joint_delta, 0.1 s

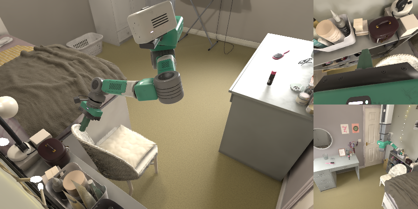R joints -24 103 99 132 -48 -71 85, 414 -292 1017, 61 -32 -72, -44 -90 3, 0. Torso joints 284. Base. Camera 923 249 1739, -70 -23 -68, -27 96 -5

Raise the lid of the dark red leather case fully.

R487482538525598520500500 B500500500
